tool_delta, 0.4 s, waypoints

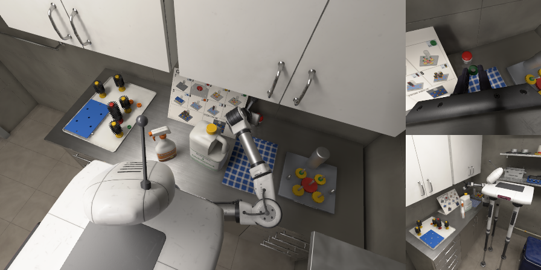R 264 865 653, 51 67 54, 83 -20 -53, 21. Base. Camera 1124, 2 85 53, 100 -3 0

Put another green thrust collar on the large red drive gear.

R431623538502472515490 B500500500
